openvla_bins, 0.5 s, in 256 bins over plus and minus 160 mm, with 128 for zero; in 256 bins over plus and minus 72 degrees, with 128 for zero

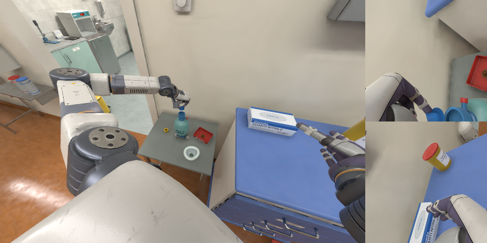R 357 27 321, -5 -60 80, 94 23 24, 96, tips 15 -12 123, 21 106 124, 4 106 125, -13 107 122, -28 104 102. L -4 -95 755, -12 45 89, -92 30 -27, 6, tips 15 -31 124, 16 -60 126, 7 -44 69, -10 -41 61, -22 -40 55. Base. Head 46 48. Camera 1530, 0 -67 -74

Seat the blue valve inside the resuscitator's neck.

128 128 128 128 128 128 255 128 128 128 128 128 128 128 128 128 128 128 128 128 128 128 128 140 140 129 128 128 0 128 128 128 128 128 128 128 128 128 128 128 128 128 128 128 128 128 128 128 128
